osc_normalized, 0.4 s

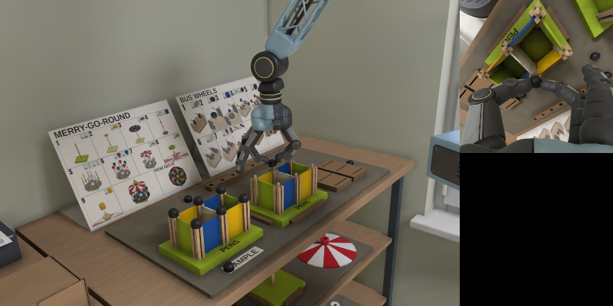R 671 284 140, 0 -1 -100, 38 92 -1, 15, tips 0 -20 157, 30 95 176, 0 18 164, -30 94 176. Camera -377 849 627, 86 -36 -36, -40 -91 -5

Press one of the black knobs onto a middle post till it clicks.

[0.004, 0.000, -0.042, 0.000, 0.000, 0.000, 1.00, 0.000, -0.007, 0.014, 0.000, 0.000, 0.000, 0.000, -0.004, -0.014, 0.000, 0.000, 0.000]
